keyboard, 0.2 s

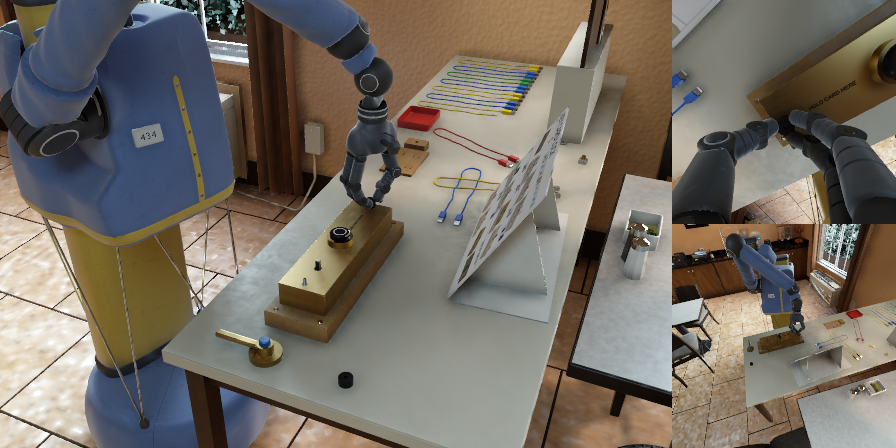R 65 706 1268, -1 100 -1, -87 -1 -49, 12, tips 0 -19 176, 15 16 177, -15 16 178. Base. Camera 816, -1 52 85, 100 1 0

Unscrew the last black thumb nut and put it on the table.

> q22 x12
